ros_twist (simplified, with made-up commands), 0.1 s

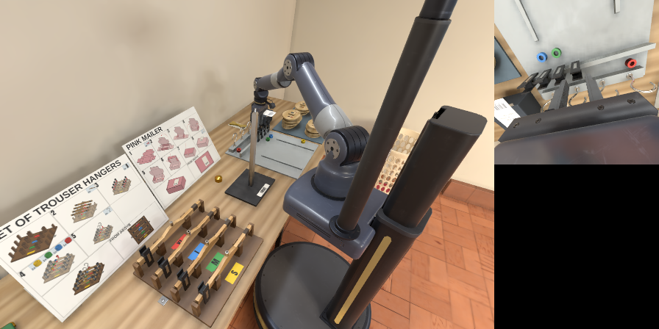R 642 -232 123, 0 1 -100, -28 96 1, 34. Base. Camera -172 708 776, 55 -58 -60, -71 -71 4

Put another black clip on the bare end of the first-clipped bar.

twist: {linear: {x: -0.003, y: -0.003, z: -0.010}, angular: {x: 0.00, y: 0.00, z: 0.00}}
gripper: {position: 0.034}
cmd_vel: {linear: {x: 0.000, y: 0.000}, angular: {z: 0.00}}
